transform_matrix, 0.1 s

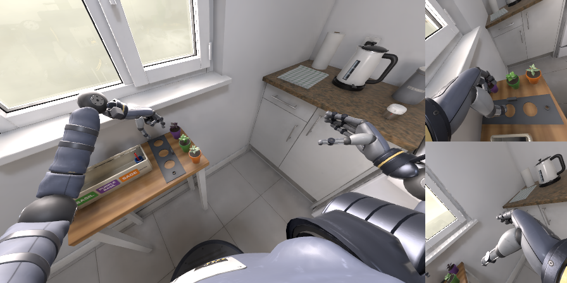R 307 -465 295, 78 56 -26, 61 -76 20, 96, tips 15 -12 123, 21 106 124, 4 106 125, -13 107 122, -28 104 102. L 614 52 173, -14 -19 -97, -52 85 -10, 39, tips 15 -9 125, 15 -84 125, 6 -44 74, -10 -40 66, -22 -39 60. Base. Camera 124 -27 590, 63 -23 -74, -34 -94 0
right matrix: 0.084 0.614 0.785 0.307 0.316 -0.763 0.563 -0.465 0.945 0.201 -0.258 0.295; gripper: 0.096; thumb: 0.015 -0.012 0.123; index: 0.021 0.106 0.124; middle: 0.004 0.106 0.125; ring: -0.013 0.107 0.122; little: -0.028 0.104 0.102
left matrix: -0.846 -0.516 -0.136 0.614 -0.489 0.851 -0.192 0.052 0.215 -0.096 -0.972 0.173; gripper: 0.039; thumb: 0.015 -0.009 0.125; index: 0.015 -0.084 0.125; middle: 0.006 -0.044 0.074; ring: -0.010 -0.040 0.066; little: -0.022 -0.039 0.060
base: 0.000 0.000 0.000

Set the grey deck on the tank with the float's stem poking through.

right matrix: 0.084 0.614 0.785 0.307 0.316 -0.763 0.564 -0.465 0.945 0.201 -0.258 0.295
left matrix: -0.917 -0.387 -0.098 0.617 -0.370 0.916 -0.157 0.041 0.151 -0.107 -0.983 0.162; thumb: 0.015 -0.010 0.125; index: 0.016 -0.084 0.126; little: -0.021 -0.039 0.060
